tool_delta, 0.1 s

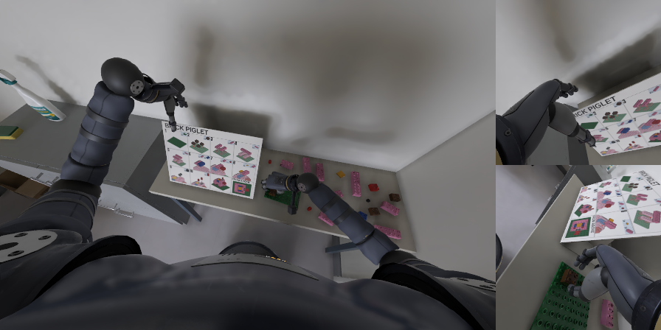R 112 704 296, 6 99 15, -92 -1 39, 41, tips 15 19 124, 23 75 126, 7 74 125, -10 40 65, -21 39 58. L -237 397 441, 0 100 0, -9 0 -100, 96, tips 15 12 123, 21 -106 124, 4 -106 125, -13 -107 122, -28 -104 102. Base. Camera 1507, 0 85 52, 100 0 0

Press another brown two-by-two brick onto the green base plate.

R488477484501501504503t500499500i501502500m500502500r500500501l500500500 L500500500 B500500500
